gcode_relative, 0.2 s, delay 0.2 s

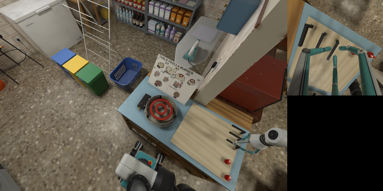R 481 -517 933, 0 -3 -100, -99 16 0, 31, tips 0 -22 199, 19 11 200, -19 11 199. Base. Camera 105 19 1799, 42 23 -88, 47 -88 -1

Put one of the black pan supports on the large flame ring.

G91 G1 X-0.4 Y-0.4 Z-10.8 A0.0 B0.0 C0.0 S30.7
